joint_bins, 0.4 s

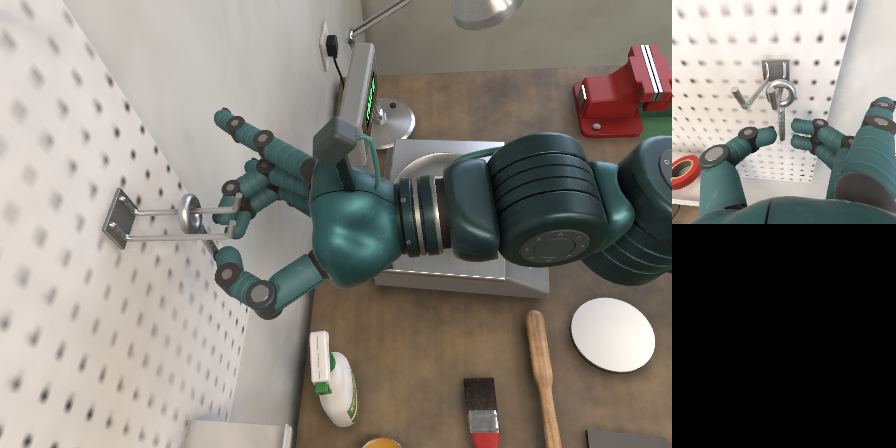R joints -5 19 53 0 24 90, 772 68 633, 99 9 -9, 9 -100 0, 15, tips 0 -18 128, 35 99 132, 12 16 131, -12 15 130, -35 99 132. Camera 609 268 985, 17 -52 -84, -99 -9 -14

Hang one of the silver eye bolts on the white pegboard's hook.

129 118 139 127 133 112 33 128 128 128 128 129 127 128 128 128 128 128 128 128 129 127
